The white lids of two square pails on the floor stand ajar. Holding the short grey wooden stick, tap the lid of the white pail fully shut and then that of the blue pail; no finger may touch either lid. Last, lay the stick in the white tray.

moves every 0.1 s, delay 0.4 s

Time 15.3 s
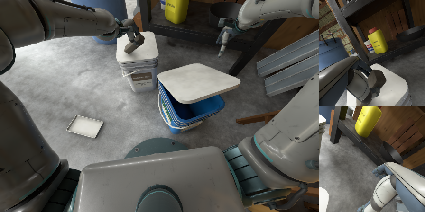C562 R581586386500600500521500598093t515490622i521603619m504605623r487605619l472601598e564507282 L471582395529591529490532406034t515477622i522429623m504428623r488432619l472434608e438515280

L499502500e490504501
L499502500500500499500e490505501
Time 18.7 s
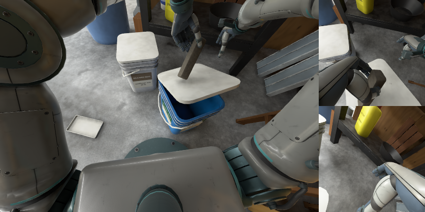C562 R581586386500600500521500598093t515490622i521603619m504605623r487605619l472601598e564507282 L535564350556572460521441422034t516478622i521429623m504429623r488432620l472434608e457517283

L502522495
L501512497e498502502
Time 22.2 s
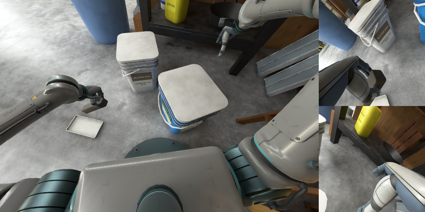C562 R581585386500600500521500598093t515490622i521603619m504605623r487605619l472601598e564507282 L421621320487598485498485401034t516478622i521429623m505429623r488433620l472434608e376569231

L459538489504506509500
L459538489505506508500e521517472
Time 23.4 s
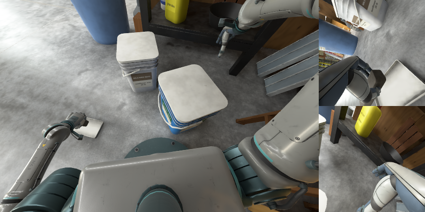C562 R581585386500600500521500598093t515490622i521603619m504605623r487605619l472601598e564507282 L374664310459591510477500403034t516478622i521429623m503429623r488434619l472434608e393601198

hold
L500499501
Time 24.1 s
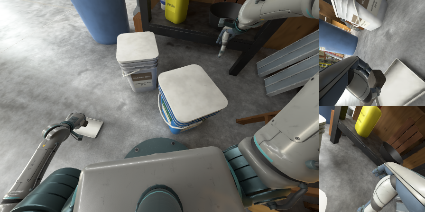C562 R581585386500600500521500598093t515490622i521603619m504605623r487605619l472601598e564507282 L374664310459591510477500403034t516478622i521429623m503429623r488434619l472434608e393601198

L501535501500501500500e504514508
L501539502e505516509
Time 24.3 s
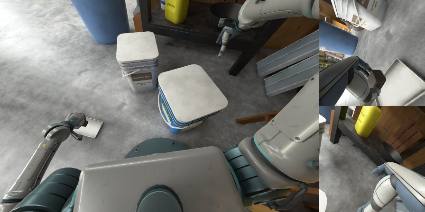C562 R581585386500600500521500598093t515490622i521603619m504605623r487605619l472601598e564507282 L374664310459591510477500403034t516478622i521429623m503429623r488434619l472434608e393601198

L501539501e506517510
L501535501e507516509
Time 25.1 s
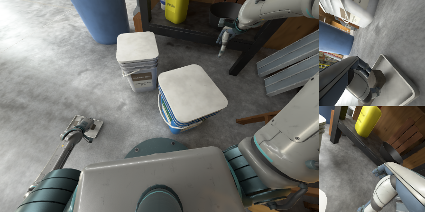C562 R581585386500600500521500598093t515490622i521603619m504605623r487605619l472601598e564507282 L374688312459590511476501403034t515478622i521429623m503429623r488434619l472434608e396611204

L500501500500500500500
hold
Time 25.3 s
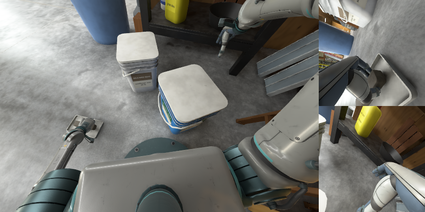C562 R581586386500600500521500598093t515490622i521603619m504605623r487605619l472601598e564507282 L374690312458590512476501403034t515478622i521429623m503430623r488432620l472434608e397612205

hold
Lt502466486m502512496r500504499
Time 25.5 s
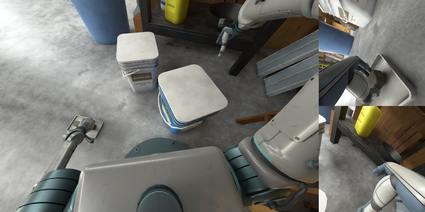C562 R581586386500600500521500598093t515490622i521603619m504605623r487605619l472601598e564507282 L374690312458590512476501403034t515478622i521429623m503430623r488432620l472434608e397612205

L500500500500500500500
hold
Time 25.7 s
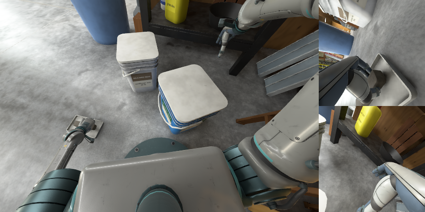C562 R581586386500600500521500598093t515490622i521603619m504605623r487605619l472601598e564507282 L374689312458590512476501403034t515478622i521429623m503430623r488432620l472434608e397612205

hold
hold
L500500500500500500500
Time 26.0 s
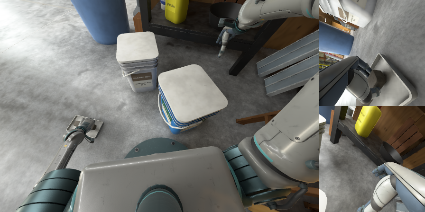C562 R581586386500600500521500598093t515490622i521603619m504605623r487605619l472601598e564507282 L374689312457590512476501403034t515478622i521429623m504430623r487432620l472434608e398612205

hold
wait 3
Lt501480494i499511498m500506498r500502500
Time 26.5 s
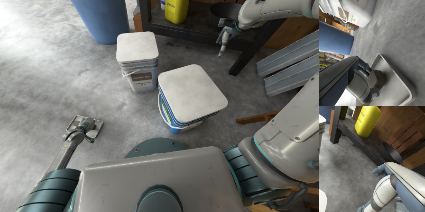C562 R581586386500600500521500598093t515490622i521603619m504605623r487605619l472601598e564507282 L374689312457590512476501403034t515479622i521429623m504429623r487432620l472434608e398613205

Lt500498500i500501500m500501500r500501500
Lt500502500i500498500m500498500r500498500l500498500
Lt500503500i500496500m500496500r500496500l500496500
Lt500507499i500491499m500491499r500491500l500487499
Li500493500m500493500r500490500
Lt500502500i500496500m500497500l501493500
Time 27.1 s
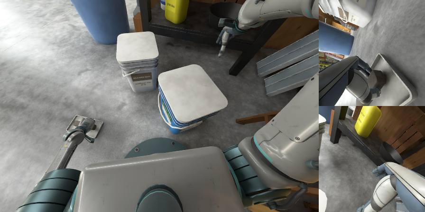C562 R581586386500600500521500598093t515490622i521603619m504605623r487605619l472601598e564507282 L374689312457590512476501403037t515480622i521429623m504429623r487432620l472434608e398613205

Ll501499500
Lt500498500i500501500l500499500
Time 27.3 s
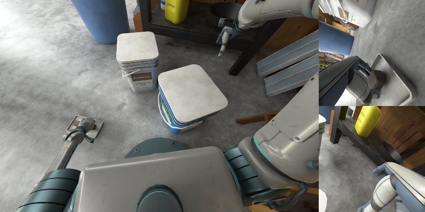C562 R581586386500600500521500598093t515490622i521603619m504605623r487605619l472601598e564507282 L374689312457590512476501403041t515482622i521426623m504426623r487429620l472431608e398613205

Ll499498500
L500495500499500499500
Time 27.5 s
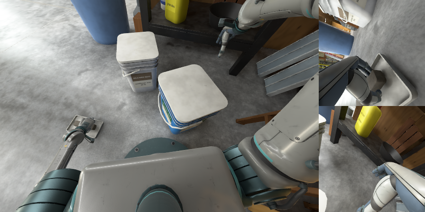C562 R581586386500600500521500598093t515490622i521603619m504605623r487605619l472601598e564507282 L374689312457590512476501403051t515486622i521420623m504421623r487422620l472422607e398613205

L499485499499500498500l500499500
L499471499
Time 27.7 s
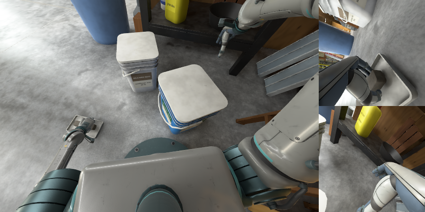C562 R581586386500600500521500598093t515490622i521603619m504605623r487605619l472601598e564507282 L374689312457590512476501403050t515485622i521420623m504421623r487420620l473421607e398613205

L499457500
L499449501t500507500i500493500m500493500r500493500l500494498e491478490
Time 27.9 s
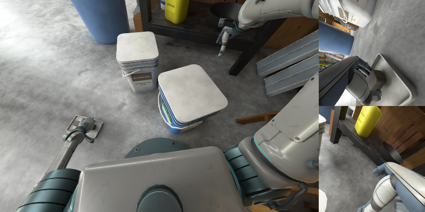C562 R581586386500600500521500598093t515490622i521603619m504605623r487605619l472601598e564507282 L374689312458590511476501403048t515484622i521421623m504421623r487420620l472419607e397612205

L499450501e493481491
L499458500e495485493
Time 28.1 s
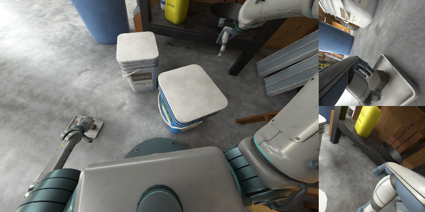C562 R581586386500600500521500598093t515490622i521603619m504605623r487605619l472601598e564507282 L374685312459590511476501403048t515484622i521421623m504421623r487420620l472419607e396610204

L500468500e497490496
L500479501
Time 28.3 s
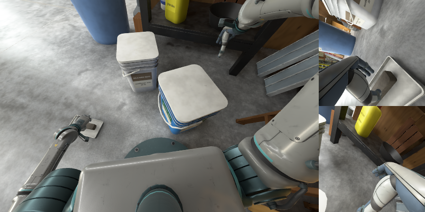C562 R581586386500600500521500598093t515490622i521603619m504605623r487605619l472601598e564507282 L374672312459590511476501403052t515486622i521419623m504419623r487418620l473418606e393603201

hold
L500498500
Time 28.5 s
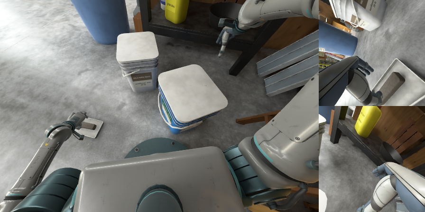C562 R581585386500600500521500598093t515490622i521603619m504605623r487605619l472601598e564507282 L374662312459590511476501403061t515491622i521414623m504415623r487414620l472413605e392600199

hold
hold
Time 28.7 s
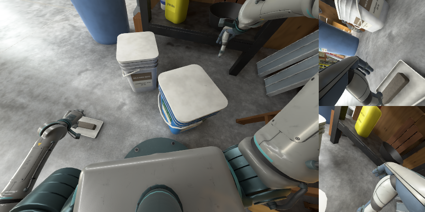C562 R581585386500600500521500598093t515490622i521603619m504605623r487605619l472601598e564507282 L374658312459590511476501403062t515491622i521414623m504414623r487413620l472413605e392599199

hold
hold
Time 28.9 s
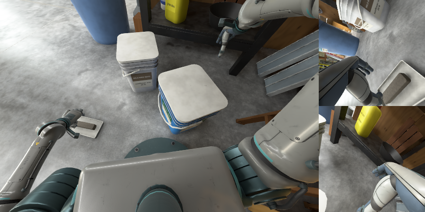C562 R581585386500600500521500598093t515490622i521603619m504605623r487605619l472601598e564507282 L374657312459590511476500403062t515491622i521414623m504414623r487413620l472413605e391598199

L499501500
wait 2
L500500500
hold
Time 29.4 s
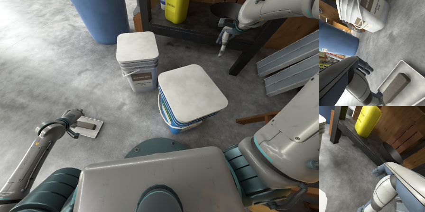C562 R581585386500600500521500598093t515490622i521603619m504605623r487605619l472601598e564507282 L374657312459590511476500403062t515491622i521414623m504414623r487413620l472413605e391598199

hold
hold
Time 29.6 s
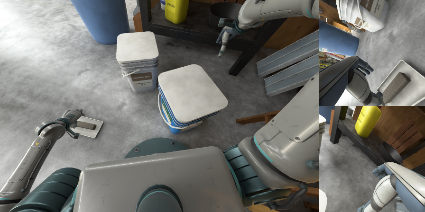C562 R581585386500600500521500598093t515490622i521603619m504605623r487605619l472601598e564507282 L374657312459590511476500403062t515491622i521414623m504414623r487413620l472413605e391598199

hold
hold
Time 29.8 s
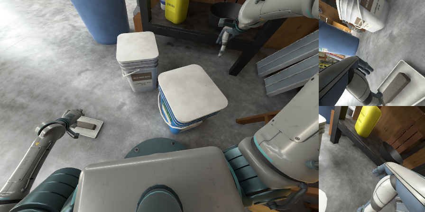C562 R581585386500600500521500598093t515490622i521603619m504605623r487605619l472601598e564507282 L374657312459590511476500403062t515491622i521414623m504414623r487413620l472413605e391598199

hold
hold
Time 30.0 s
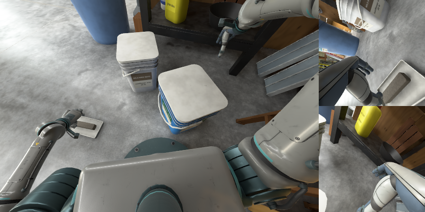C562 R581585386500600500521500598093t515490622i521603619m504605623r487605619l472601598e564507282 L374657312459590511476500403062t515491622i521414623m504414623r487413620l472413605e391598199

hold
hold
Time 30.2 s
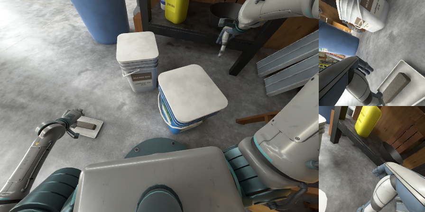C562 R581585386500600500521500598093t515490622i521603619m504605623r487605619l472601598e564507282 L374657312459590511476500403062t515491622i521414623m504414623r487413620l472413605e391598199

done
